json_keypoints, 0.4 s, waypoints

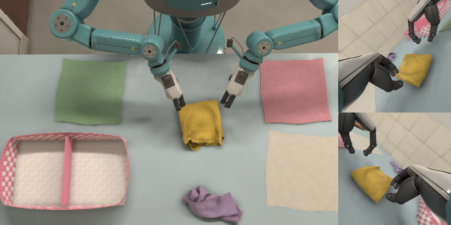R 521 -58 887, 19 17 -97, 90 36 24, 24, tips 15 27 124, 21 66 125, 4 66 125. L 509 111 888, 20 -17 -97, -90 35 -25, 24, tips 15 -27 124, 21 -66 125, 4 -67 125. Base. Camera 843 -85 2042, -23 0 -97, 0 100 0
{"right": {"points": [497.5, -78.4, 1003.6, 500.8, -66.3, 882.2, 540.5, -50.6, 892.8], "thumb": [15.2, 27.2, 124.4], "index": [21.4, 66.4, 125.0], "middle": [3.9, 66.2, 125.4]}, "left": {"points": [485.2, 131.0, 1003.4, 489.2, 119.0, 882.0, 529.2, 103.2, 893.0], "thumb": [15.2, -27.0, 124.3], "index": [21.0, -66.3, 125.1], "middle": [4.0, -66.6, 125.4]}, "base": [0.0, 0.0, 0.000]}

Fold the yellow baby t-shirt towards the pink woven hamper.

{"right": {"points": [479.0, -82.4, 1003.0, 484.7, -70.4, 881.7, 524.6, -54.6, 893.3], "thumb": [15.3, 26.8, 124.2], "index": [21.2, 66.8, 125.1], "middle": [3.9, 66.5, 125.5]}, "left": {"points": [469.2, 132.6, 1003.5, 473.1, 121.0, 882.0, 513.2, 105.1, 893.0], "thumb": [15.7, -27.2, 124.3], "index": [21.0, -66.4, 125.1], "middle": [3.6, -66.7, 125.3]}, "base": [0.2, -0.4, 0.000]}
